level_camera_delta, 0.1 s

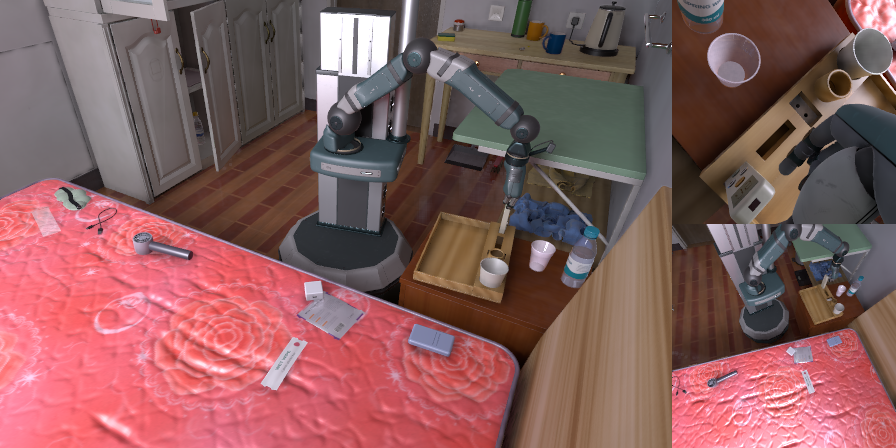R 544 726 1198, 18 80 58, -27 60 -75, 33, tips 15 14 124, 15 80 125, 6 43 74. Base. Camera 906, 0 57 82, 100 -1 0

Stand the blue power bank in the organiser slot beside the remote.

R500498502500499500501t500500500i500500500m500500500 B500500500
